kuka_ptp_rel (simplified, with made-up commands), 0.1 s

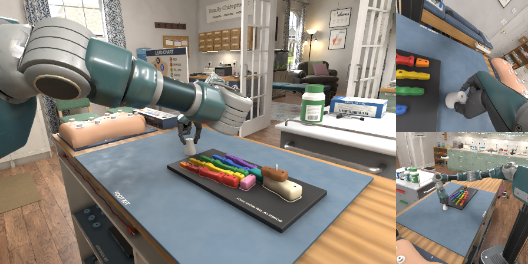R joints 48 56 -39 71 102 -98 -92, 511 -344 62, 1 0 -100, -17 99 0, 12, tips 15 27 124, 16 65 125, 7 44 72, -10 40 64, -21 39 57. Torso joints 721. Base. Camera -339 -373 362, 95 0 -30, -1 -100 -4

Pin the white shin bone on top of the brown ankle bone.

PTP_REL {A1 -0.08, A2 0.18, A3 0.09, A4 0.27, A5 0.12, A6 -0.02, A7 0.13}
GRIP(0.0)
SET_index({index_x -0.5, index_y -1.6, index_z 0.0})
SET_middle({middle_x 0.0, middle_y 0.0, middle_z -1.0})
SET_ring({ring_x 0.0, ring_y -0.1, ring_z -1.0})
